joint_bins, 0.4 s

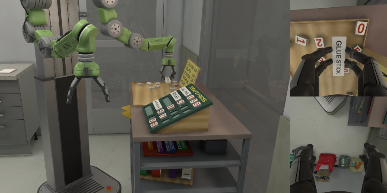R joints 4 -15 75 53 120 148 63, 494 -228 211, 0 0 -100, 61 80 0, 126, tips 18 -74 147, 18 74 147, -18 74 147, -18 -74 147. L joints 80 11 38 41 142 115 -74, 165 670 64, -1 -5 -100, 72 69 -4, 30, tips 18 23 146, 18 -23 146, -18 -22 146, -18 23 146. Torso joints 847. Base. Camera 1356 -819 565, -65 69 -32, 73 69 1

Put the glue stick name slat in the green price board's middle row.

128 127 129 128 128 128 128 255 128 128 128 128 128 128 128 128 128 128 128 128 97 78 170 153 97 179 134 29 128 128 128 128 128 128 128 128 128 128 128 128 128 128 128 128
